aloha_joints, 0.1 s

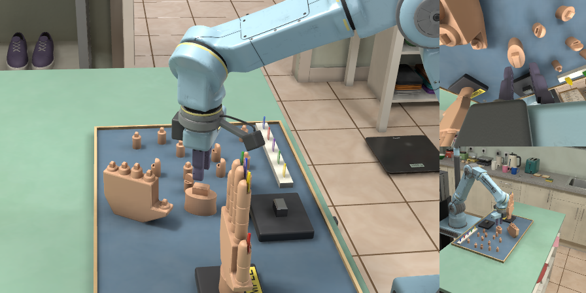R joints 15 23 -2 94 -20 74 -13, 540 -138 91, 0 0 -100, -41 -91 0, 26. Torso joints 406. Camera 676 782 688, -15 -85 -51, -99 15 5
[0.254, 0.402, -0.036, 1.643, -0.343, 1.296, -0.234, 0.36, 0.406]

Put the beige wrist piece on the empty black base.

[0.255, 0.405, -0.030, 1.671, -0.333, 1.258, -0.242, 0.36, 0.406]
